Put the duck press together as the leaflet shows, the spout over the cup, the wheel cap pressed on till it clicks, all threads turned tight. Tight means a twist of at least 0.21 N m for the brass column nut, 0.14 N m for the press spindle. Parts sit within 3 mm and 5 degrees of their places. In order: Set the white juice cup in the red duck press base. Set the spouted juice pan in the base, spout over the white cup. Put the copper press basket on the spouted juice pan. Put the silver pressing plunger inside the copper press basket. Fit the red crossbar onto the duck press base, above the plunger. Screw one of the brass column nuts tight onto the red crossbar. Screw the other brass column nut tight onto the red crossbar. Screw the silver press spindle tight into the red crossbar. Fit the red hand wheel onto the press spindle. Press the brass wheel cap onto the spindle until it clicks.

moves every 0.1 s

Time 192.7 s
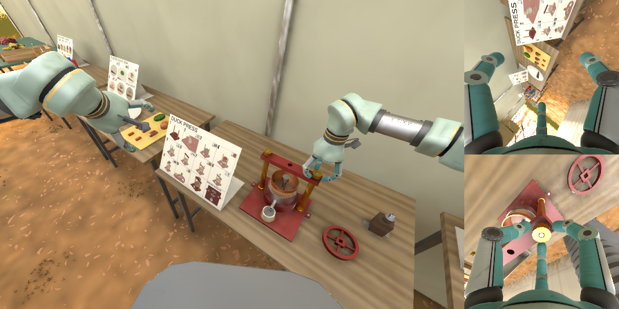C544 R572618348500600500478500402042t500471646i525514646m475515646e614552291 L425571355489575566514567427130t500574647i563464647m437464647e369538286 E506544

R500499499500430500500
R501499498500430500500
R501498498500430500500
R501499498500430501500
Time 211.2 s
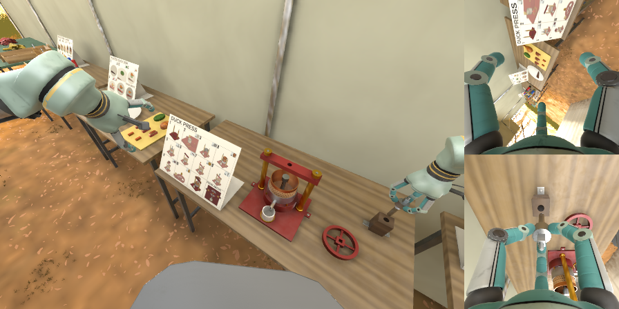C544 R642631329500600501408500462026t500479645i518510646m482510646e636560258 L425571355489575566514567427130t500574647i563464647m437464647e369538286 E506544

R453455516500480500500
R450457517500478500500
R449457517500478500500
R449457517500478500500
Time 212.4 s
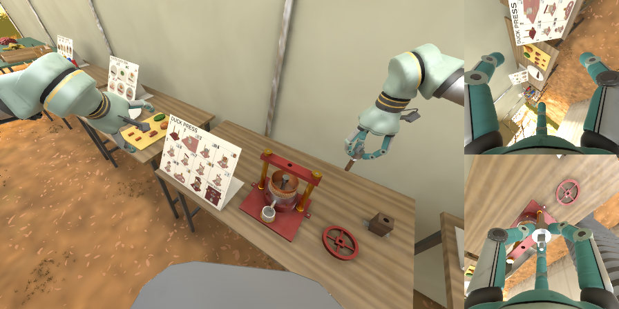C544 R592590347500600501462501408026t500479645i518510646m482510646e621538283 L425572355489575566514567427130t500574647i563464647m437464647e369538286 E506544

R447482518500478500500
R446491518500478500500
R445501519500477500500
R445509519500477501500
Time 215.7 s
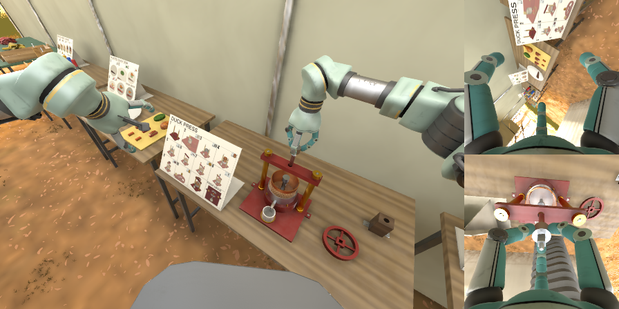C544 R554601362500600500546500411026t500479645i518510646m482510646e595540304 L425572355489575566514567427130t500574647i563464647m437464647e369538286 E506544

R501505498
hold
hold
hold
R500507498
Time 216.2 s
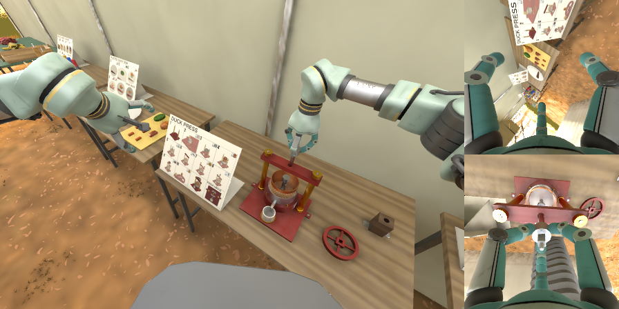C544 R554602362500600500546500411026t500479645i518510646m482510646e595541304 L426572355489575566514567427130t500574647i563464647m437464647e369538286 E506544

R500517498500499500500
R500527498500498500500
R501529499
R501525499
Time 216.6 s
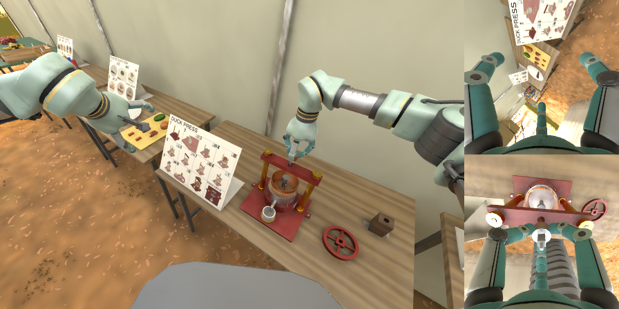C544 R553610362500600500547500412026t500479645i518510646m482510646e595546305 L425572355489575566514567427130t500574647i563464647m437464647e369538286 E506544

R501518498501503500500
R501510498501522500500
R501504498501545501500
R501500498500563501500e497515502
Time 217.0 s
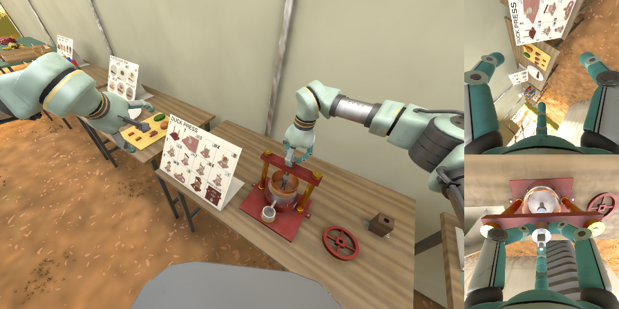C544 R553615362500600501528501404026t500479645i519509646m482510645e596550304 L426572355489575566514567427130t500574647i563464647m437464647e370538286 E506544

R501500498500569500500
R501500498500570500500
R501500498500570500500
R501500498500570500500i483492491m516490491
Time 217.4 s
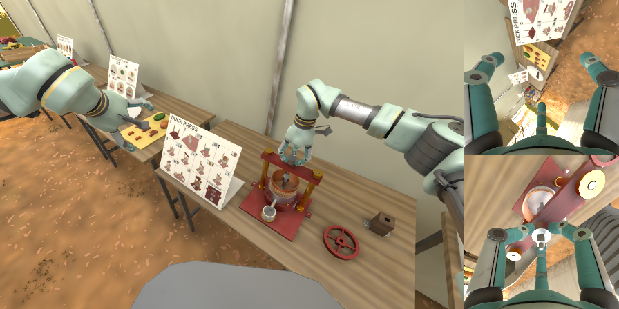C544 R553614362500600501449501414026t500479645i519509646m482510645e596553304 L426571355489575566514566427130t500574647i563464647m437464647e370537286 E506544

R501500498500570500500
R501500498500570500500
R501500498500570501500
R501500498500570501500e495519500
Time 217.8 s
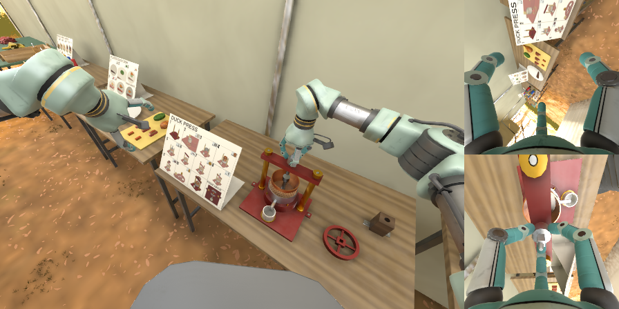C544 R553614362501600500402501479026t500479645i518510645m481510645e595557305 L426571355489575566514567427130t500574647i563464647m437464647e370537286 E506544

R501500498500570500500
R501500498500570500500
R501500498500570500500e495510501
R501500498500570500500
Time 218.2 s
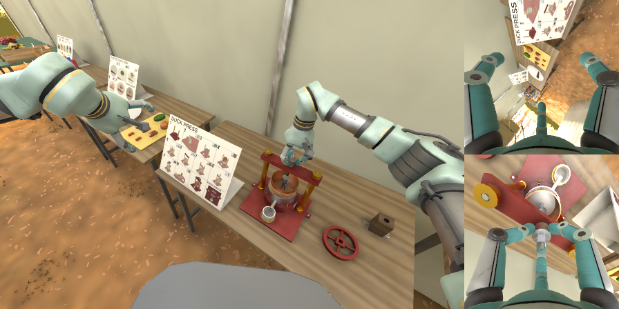C544 R553616362500600500419500558026t500479645i518510645m481510645e594564304 L426572355489575566514567427130t500574647i563464647m437464647e370538286 E506544

R501500498500566500500t500509496i488493494m513492493
R501500498500546500500t500503499i496497498m505497498
Rt500499500i501500500m499500500
Rt500498500i501501500m498501500
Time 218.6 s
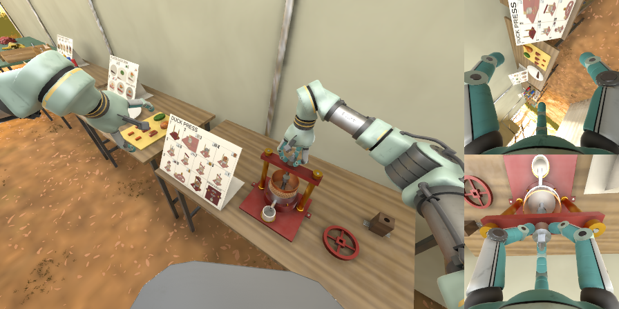C544 R553615362500600500466500594028t500478645i520511646m481511646e593566304 L426571355489575566514567427130t500574647i563464647m437464647e370538286 E506544

R501500498t500496500i502501500m497501500
Rt500496500i502502500m497501500
hold
Ri502502500m498501500
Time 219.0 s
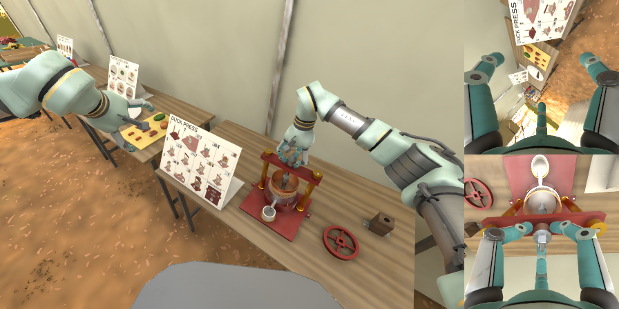C544 R553616362500600500467501594035t500474645i522512646m478512646e593566304 L426571355489575566514567427130t500574647i563464647m437464647e370538286 E506544

R501498498500496500500t500498500i502501500m498501500
R501498498500477500500t500498501i502501501m498501501
R501498498500455500500t500498501i502501501m498501501
R501498499500438500500m499501501
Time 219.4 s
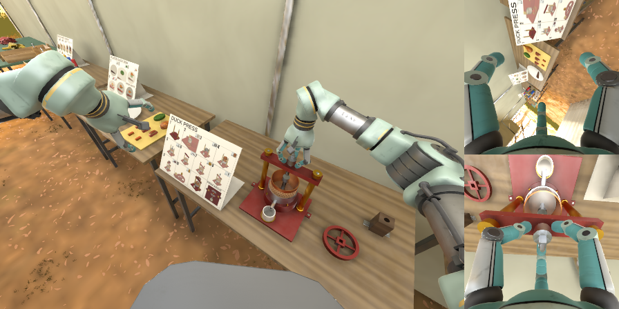C544 R553615362501600499447501585040t500472646i524514647m475514646e594564304 L426571355489575566514567427130t500574647i563464647m437464647e370538286 E506544

R501498499500432500500
R501498499500431500500t500499500
R501499498500430501500
R501499498500430501500
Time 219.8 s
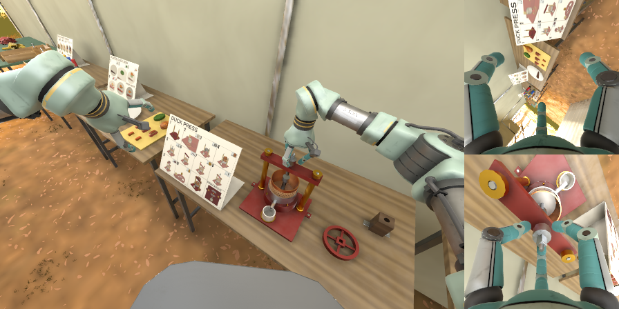C544 R553615362501600500402501520041t500471646i524514647m475514647e595559305 L426571355489575566514567427130t500574647i563464647m437464647e370538286 E506544

R501499498500430500500
R501498499500431500500
R500498499500431500500
R500498499500430500500
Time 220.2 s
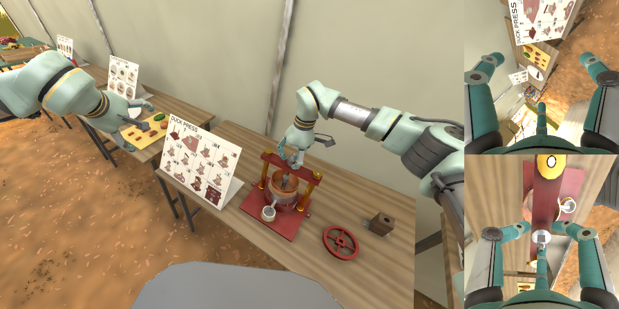C544 R554615362500600500419500442041t500471646i524514647m475514647e595554305 L425571355489575566514567427130t500574647i563464647m437464647e370538286 E506544

R500498498500430500500
R501499498500430500500
R501499498500431500500
R501499498500430501500
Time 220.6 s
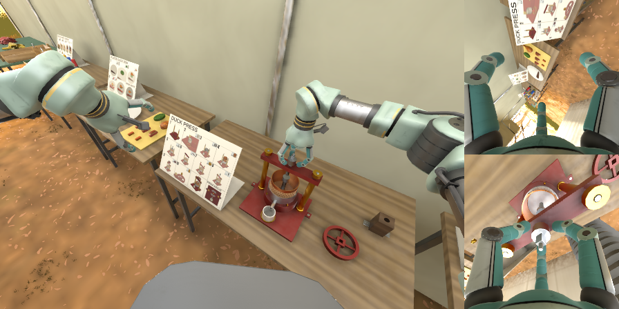C544 R553615362500600500488500401041t500471646i524514647m475514647e595550305 L426571355489575566514567427130t500574647i563464647m437464647e370538286 E506544

R501498499500430501500
R501498499500430500500
R501498499500431500500
R501498498500430500500
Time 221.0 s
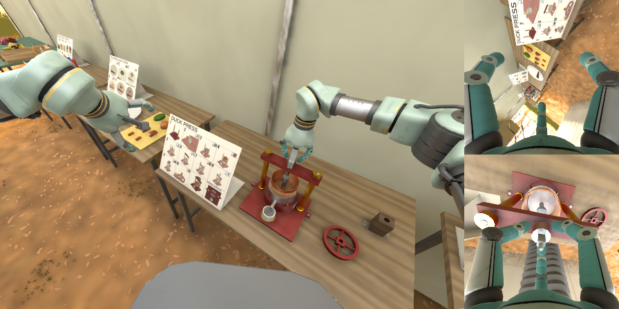C544 R553615362500600500565500424041t500471646i524514647m475514647e595546305 L425571355489575566514567427130t500574647i563464647m437464647e370538286 E506544

R501498498500430500500
R501499498500430500500
R501499499500431500500e496497501
R501499498500431501500
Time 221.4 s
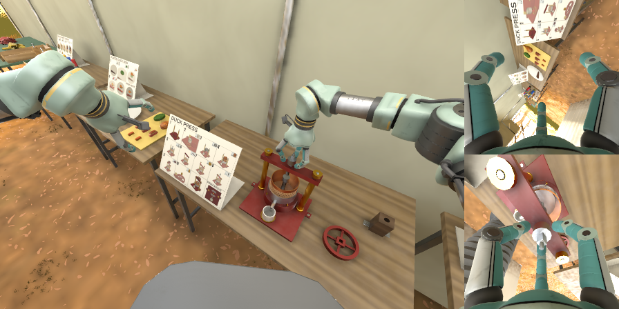C544 R553615362500600500600500496041t500471646i524514647m475514647e594544305 L426571355489575566514567427130t500574647i563464647m437464647e370538286 E506544

R501498498500430501500
R501498498500430500500
R501498499500430500500
R500499498500430500500
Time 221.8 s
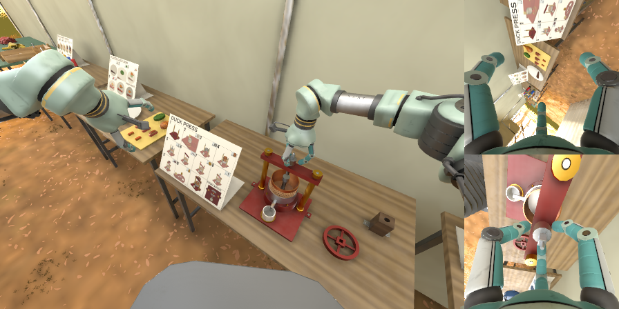C544 R553615362500600500571500571041t500471646i524514647m475514647e594541305 L425571355489575566514567427130t500574647i563464647m437464647e370538286 E506544

R500498499500434500500t500504500i496498500m504498500
R500498499500454500500t500511500i495497500m509495500
Rm505497500
Rt500505500i495497500m505497500
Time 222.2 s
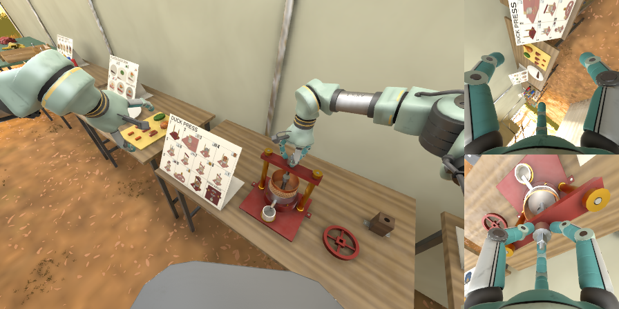C544 R553615362500600499518500598030t500479647i521512647m480511647e593540305 L426571355489575566514567427130t500574647i563464647m437464647e370538286 E506544

R501499498500503500500t500499500i498499500m501500499
R501500498500524500500t500506497i492496496m509495496
R501500498500546500500t500512495i486492493m516491492
R501500498500563500500
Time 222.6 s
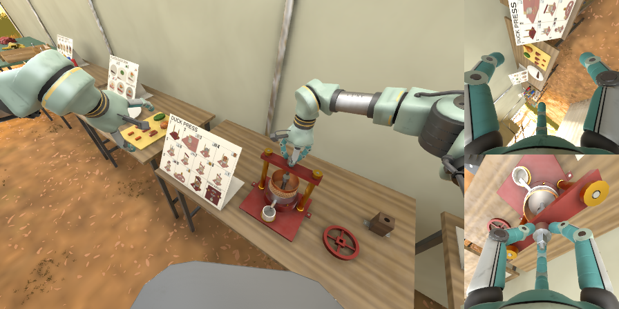C544 R553615362500600499539501592027t500479646i519511647m481511647e593540305 L426571355489575566514567427130t500574647i563464647m437464647e370538286 E506544

R502499498500568500500
R501499498501570500500m513490493
R501499498501570500500i486494493
R501499498501570500500e501512501
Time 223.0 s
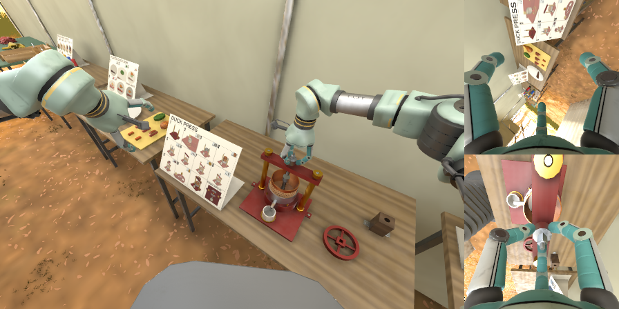C544 R553615362500600500594500535026t500480646i520510646m482511647e594542305 L426571355489575566514567427130t500574647i563464647m437464647e370538286 E506544

R502499498500570500500t500512495i484494493m513489493
R502499498500570500500
R502499498500570500500t500513494i483493491m515488491
R502499498500570500500t500515493i481492490m517487490
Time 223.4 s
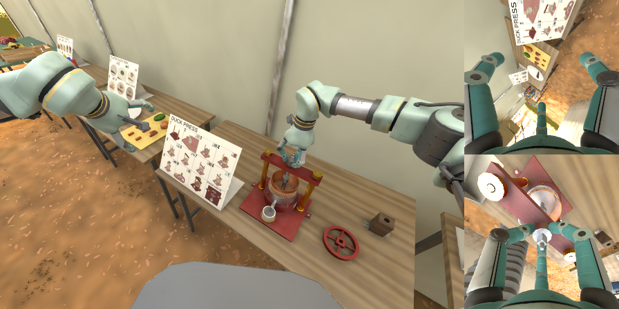C544 R553615362500600500589500455026t500479646i519510646m482511646e595546305 L426571355489575566514567427130t500574647i563464647m437464647e370538286 E506544

R502499498500571500500i480491490m518487490
R502499497500571500500
R501499497500570500500
R501499497500570500500
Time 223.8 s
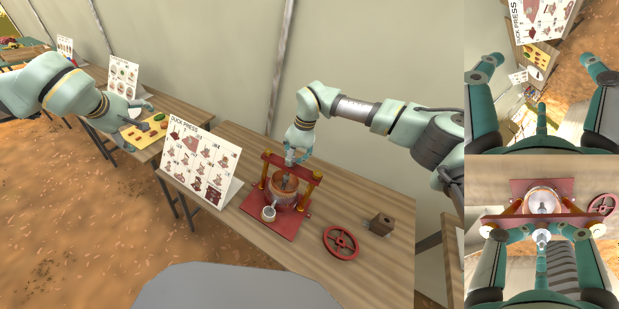C544 R553616362499600500527500404026t500479646i519510646m481510647e596549304 L426571355489575566514567427130t500574647i563464647m437464647e370538286 E506544

R501499497500570500500
R501499497500570500500
R501499497500570500500i482492491e496515502 Le502502503
R501499497500570500500
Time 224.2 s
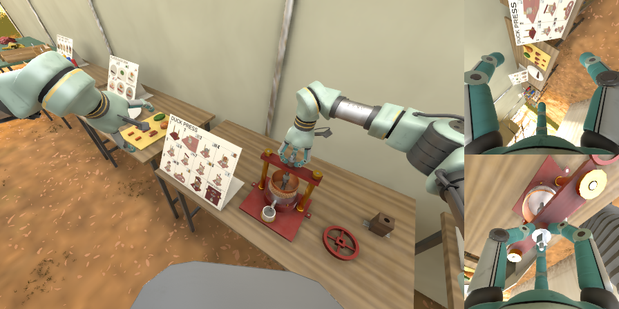C544 R553616362500600501448501415026t500479646i518510646m481510647e596552304 L426571355489575566514567427130t500574647i563464647m437464647e370538286 E506544

R501499497499570500500
R501499498499570500500
R500499498499570500500
R500499498500570500500
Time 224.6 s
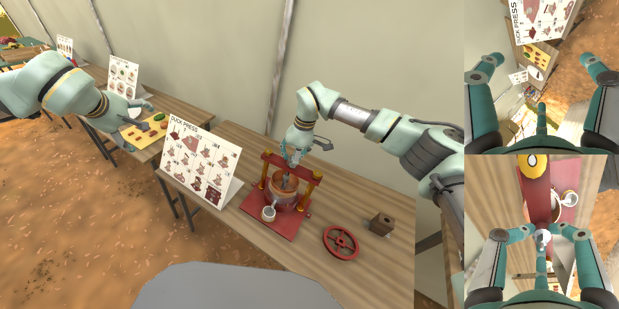C544 R554616362500600500402500481026t500480646i518511646m481510647e596557304 L425571355489575566514567427130t500574647i563464647m437464647e370538286 E506544

R500499498500570500500t500514494i485491492m517488491
R501499498500570500500t500513494i487492493m515489491
R501499498500570500500t500512495i488493494m515490492
R501499498500570500500t500514494i485492493m516489491
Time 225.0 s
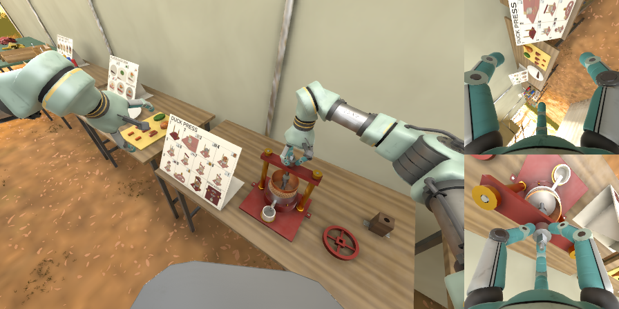C544 R553616362500600500420500560026t500480646i518511646m481510647e595561304 L425571355489575566514567427130t500574647i563464647m437464647e369538286 E506544

R501499498500566500500t500511495i488493494m513491493
R501499498500546500500t500504498i496498498m504497498
Rt500499500i501500500m499500500
Rt500498500i501501500m498500500
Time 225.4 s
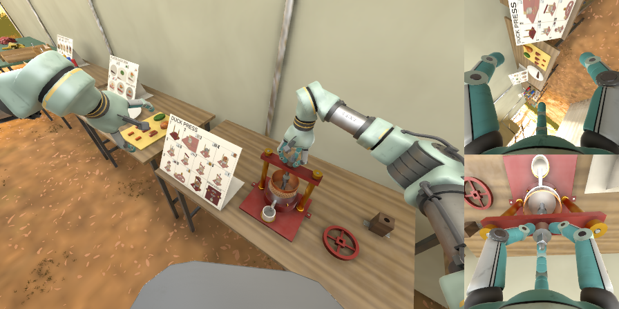C544 R553616362501600500468501595028t500479646i520511647m481511647e594564304 L426571355489575566514567427130t500574647i563464647m437464647e370538286 E506544

Rt500497500i502502500m497501500
Rt500496500i503502500m496501500
Rt500494500i505503500m495503500
Ri503502500m497502500
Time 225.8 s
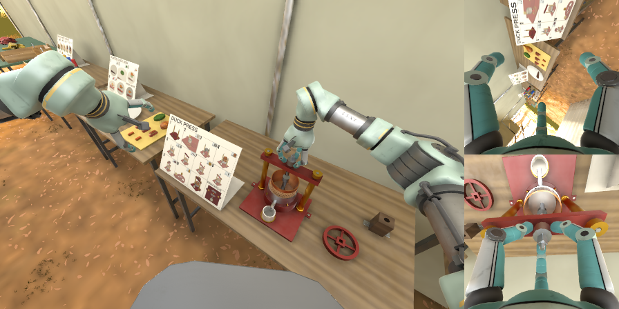C544 R554616362501600500468501595037t500474646i523513647m477513647e594565304 L426571355489575566514567427130t500574647i563464647m437464647e370538286 E506544

Ri502501500
R501499498500496500500
R501499498500477500500m500501500
R501498498500455500500
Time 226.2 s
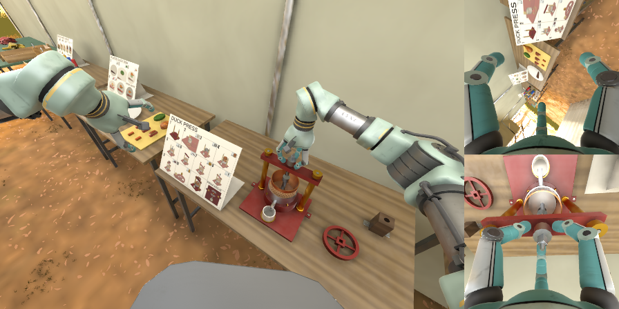C544 R554616362501600499462501593041t500471646i525514647m475514647e594564304 L426571355489575566514567427130t500574647i563464647m437464647e370538286 E506544

R501498499500438501500e499491502
R501498499500432501500
R501499499500431500500
R501499499501430500500
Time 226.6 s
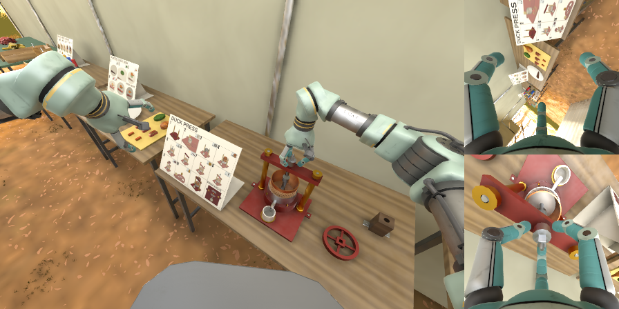C544 R554616362500600500409500541041t500471646i525514647m475515647e595561304 L426571355489575566514567427130t500574647i563464647m437464647e370538286 E506544

R501498498500430500500
R501499498500430500500
R500498498500430500500
R500499498500430500500
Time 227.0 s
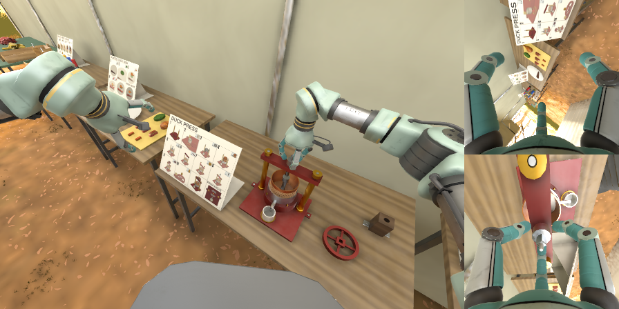C544 R554616362501600500408501461041t500471646i525514647m475515647e595556305 L426571355489575566514567427130t500574647i563464647m437464647e370538286 E506544

R500498498500430500500
R501499499500430500500
R501499499500430500500
R501499499500430500500
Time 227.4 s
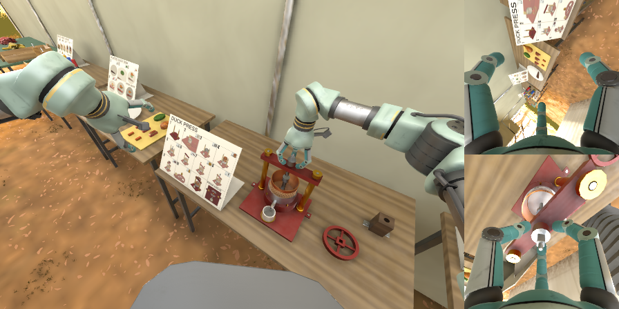C544 R553616362500600500467500406041t500471646i525514647m475515647e595551305 L426571355489575566514567427130t500574647i563464647m437464647e370538286 E506544

R501498498500430500500
R501498498500430500500
R501498498500430501500
R501499498500430500500
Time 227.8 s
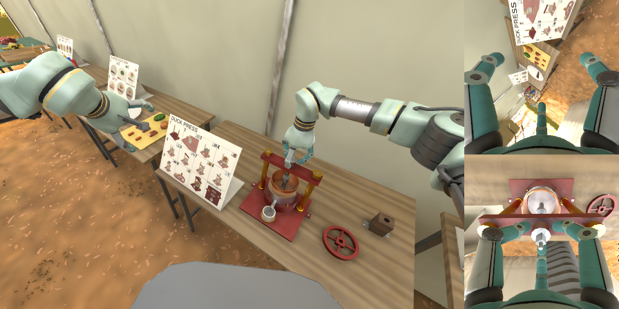C544 R553616362500600500547500412041t500471646i525514647m475515647e595548305 L426571355489575566514567427130t500574647i563464647m437464647e370538286 E506544

R501499499500430500500
R501499499500430500500e495496502
R501499499500431500500 Le501497501
R501499498500431500500
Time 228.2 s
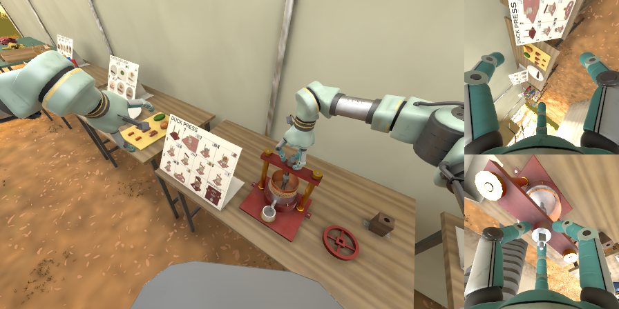C544 R554616362500600500597500475041t500471646i525514647m475515647e595545305 L426571355489575566514567427130t500574647i563464647m437464647e370538286 E506544

R500498498500430500500
R501498498500430500500
R501499498500430500500
R501499499500430500500
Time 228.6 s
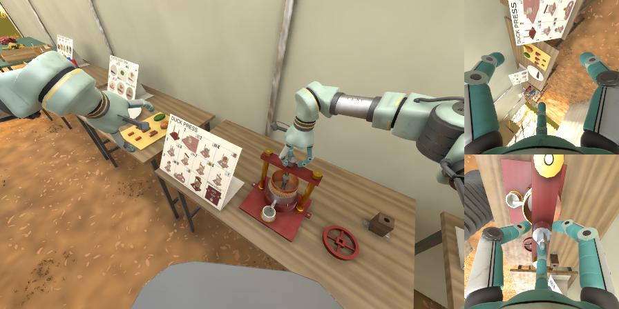C544 R554616362500600500584500554041t500471646i525514647m475515647e594542305 L426571355489575566514567427130t500574647i563464647m437464647e370537286 E506544

R500499499500430500500
R501499499500434500500t500504500i496498500m504497500
R501498498500453500500t500511500i491495500m505497500
Ri494496500m505497500
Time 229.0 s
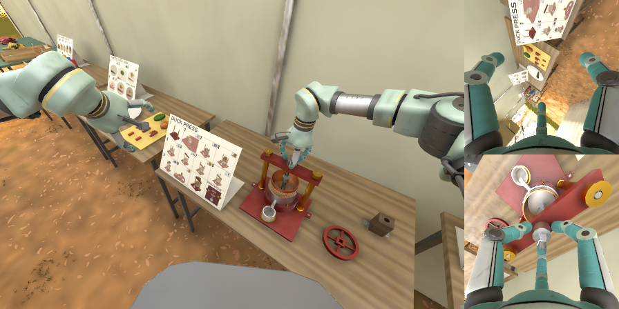C544 R554616362500600500523500597034t500475646i522513647m478513647e593540305 L426571355489575566514567427130t500574647i563464647m437464647e370537286 E506544

Rt500505500i495497500m505497500
R501499498500504500500t500499500i500499500m505497500
R501499499500524500500t500506497i491495496m507496496
R501500499500546500500t500511495i485491492m512493493
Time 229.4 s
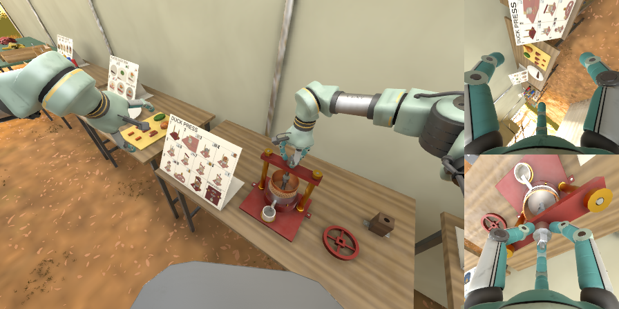C544 R554616362500600500524500597028t500479647i520511648m481511647e593540305 L426571355489575566514567427130t500574647i563464647m437464647e370537286 E506544

R501500498500563500500t500513495i483491492m512492493
R501499498500569500500
R501499498500570500500i485492493e500511501
R502499498500570500500t500512495i484492492m513492494
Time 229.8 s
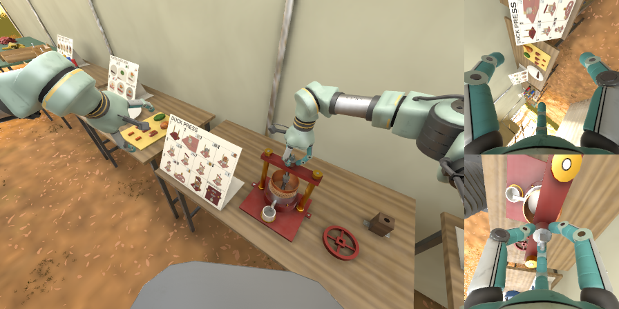C544 R553616362500600499584500554026t500480646i519511647m482511646e594542305 L426571355489575566514567427130t500574647i563464647m437464647e370537286 E506544

R502499498500570500500t500511495m512492494
R502499498501570500500t500512495
R502499498501570500500t500513494i481491491m514490493
R502499498500570500500t500515493i480490489m516489491
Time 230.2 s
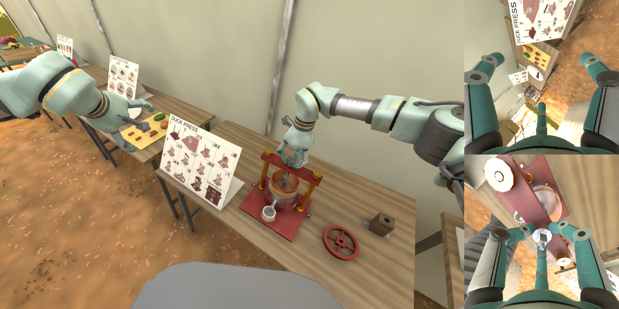C544 R553616362500600500597500474026t500480646i519510647m482511646e595545305 L426571355489575566514567427130t500574647i563464647m437464647e370537285 E506544

R502499498500571500500t500516493i479489489m517489491
R502499498500571500500i479490489
R502499497500570500500
R502499497500570500500e499513501
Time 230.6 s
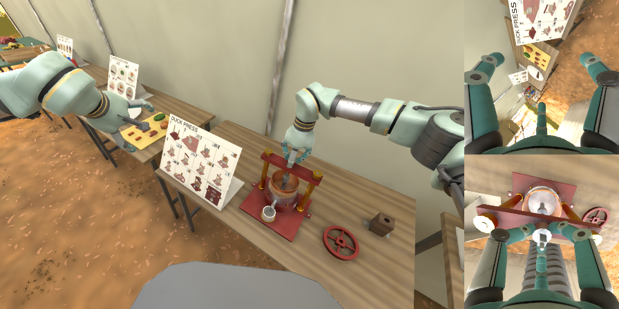C544 R553616362500600500546501411026t500480647i519510647m482510646e595548305 L426571355489575566514567427130t500574647i563464647m437464647e370537285 E506544

R502499497500570500500
R501499497500570500500
R501499497500570500500
R501499497500570500500
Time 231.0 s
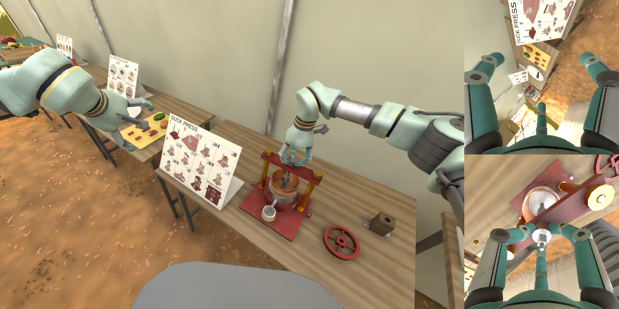C544 R554616362500600501466501406026t500480647i518511646m481510646e596551304 L426570355489575566514567427130t500574647i563464647m437464647e370537285 E506544

R501499497499570500500
R501499497499570500500
R500499497500570500500
R500499497500570500500i481488490m519490490
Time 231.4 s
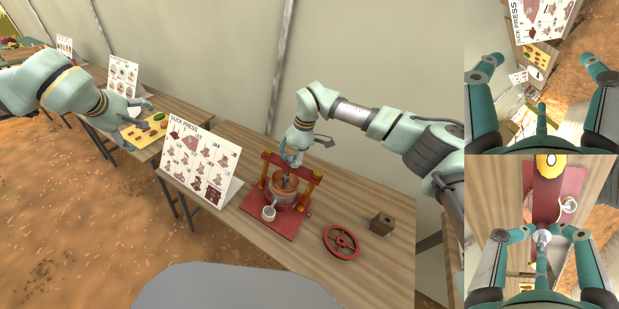C544 R554616362500600500408501461026t500480646i518511646m481510646e596555304 L426570355489575566514567427130t500574647i563464647m437464647e370537285 E506544

R500499497500570500500e495516501
R500499498500570501500
R500499498500570500500
R500499498500570500500
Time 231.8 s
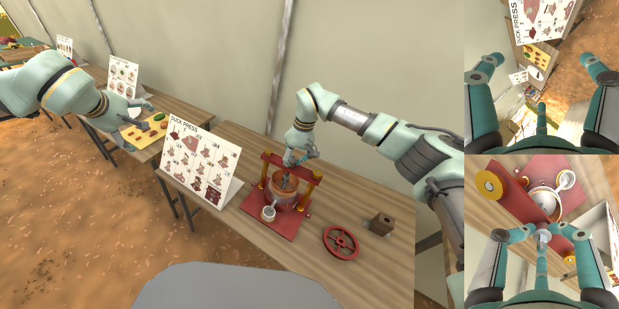C544 R553617362500600500409500542026t500480646i519511647m481511646e595560304 L425571355489575566514567427130t500574647i563464647m437464647e369537285 E506544

R500499498500570500500t500513494i483490491m515491492
R500499498500566500500t500508497i489494495m509494496
R501499498500546500500t500503499i496498499m503498499
Rt500499500i501500500m499500500
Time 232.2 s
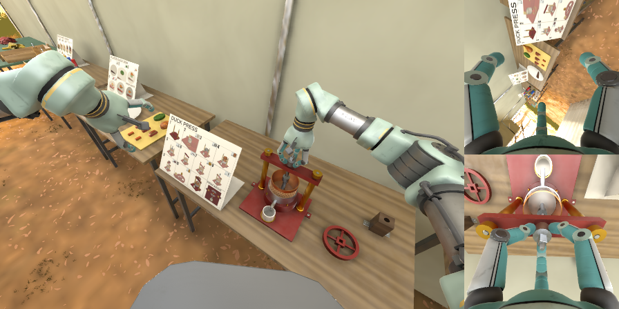C544 R553617362501600499463501593027t500480647i519511647m481511647e594564304 L425571355489575566514567427130t500574647i563464647m437464647e369537286 E506544

Rt500498500i502501500m499501500
Rt500497500i502501500m497501500
Rt500496500i503502500m497502500
Rt500493500i505503500m494503500
